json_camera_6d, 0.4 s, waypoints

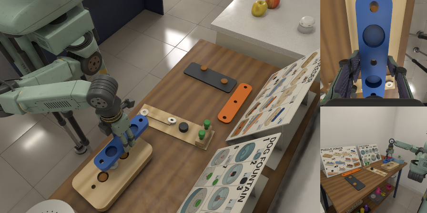R -127 111 820, 8 60 80, -78 -46 42, 56. Base. Camera 1689, -8 -60 -80
{"arm": {"position": [-0.127, 0.111, 0.820], "rotation": [-0.615, 0.658, -0.434, -0.785, -0.457, 0.418], "gripper": 0.056}, "base": [0.000, 0.000, 0.000]}

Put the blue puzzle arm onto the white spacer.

{"arm": {"position": [-0.171, 0.157, 0.800], "rotation": [-0.613, 0.658, -0.436, -0.786, -0.456, 0.417], "gripper": 0.046}, "base": [0.000, 0.000, 0.000]}
